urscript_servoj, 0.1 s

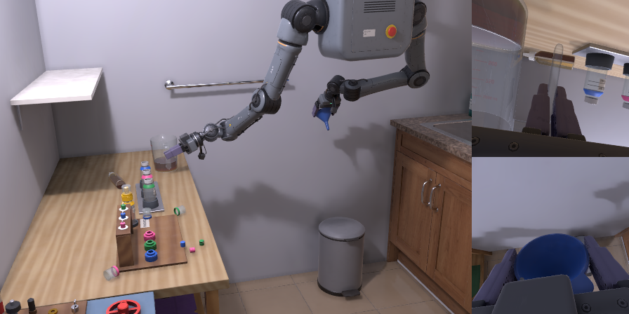R joints 20 34 -74 110 45 -73 41, 451 -134 174, 64 -10 -76, -15 -99 0, 88. L joints 13 14 6 47 62 -22 34, 400 670 98, 6 93 -36, -100 6 -1, 10. Torso joints 657. Base. Camera -1507 1146 717, 88 -36 -31, -39 -92 -3
servoj([0.3459, 0.5954, -1.2839, 1.9244, 0.7798, -1.2811, 0.7110]) # right
rq_move(17) # right
servoj([0.2215, 0.2396, 0.1086, 0.8139, 1.0757, -0.3773, 0.5982]) # left
rq_move(229) # left
set_torso([0.657])
set_base([0.000, 0.000, 0.0000])

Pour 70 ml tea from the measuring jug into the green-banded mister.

rq_move(25) # right
servoj([0.2252, 0.2395, 0.1073, 0.8039, 1.0774, -0.3791, 0.5917]) # left
rq_move(255) # left
set_base([0.000, 0.000, 0.0001])
